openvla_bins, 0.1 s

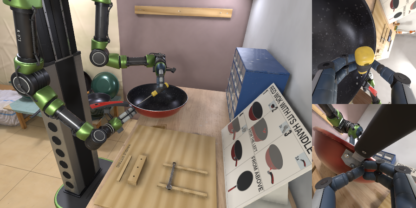R -104 27 964, 77 -59 25, 23 -10 -97, 0, tips 0 -8 129, 12 8 131, -12 4 129. L 26 -83 1015, 2 91 -40, 2 -40 -91, 25, tips 0 21 144, 12 -21 145, -12 -21 146. Base. Camera 1439, 2 -87 -49

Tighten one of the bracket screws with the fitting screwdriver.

128 128 128 128 128 128 1 128 128 128 128 128 128 128 128 128 128 128 128 137 121 132 20 128 128 128 128 128 128 128 128 128 128 128 128
